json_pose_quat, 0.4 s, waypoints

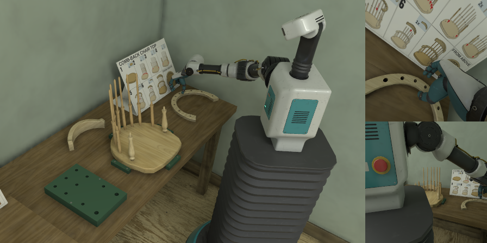R 349 -707 50, -10 7 -99, 82 -56 -12, 48, tips 15 15 124, 24 78 125, 6 78 125, -10 40 66, -22 39 59. Base. Camera 559 1177 1244, -11 -79 -60, -99 5 12
{"arm": {"position": [0.349, -0.707, 0.050], "rotation": [0.055, -0.882, -0.467, 0.028], "gripper": 0.048, "thumb": [0.015, 0.015, 0.124], "index": [0.024, 0.078, 0.125], "middle": [0.006, 0.078, 0.125], "ring": [-0.010, 0.040, 0.066], "little": [-0.022, 0.039, 0.059]}, "base": [0.000, 0.000, 0.000]}

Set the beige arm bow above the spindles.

{"arm": {"position": [0.348, -0.706, 0.026], "little": [-0.021, 0.039, 0.059]}}
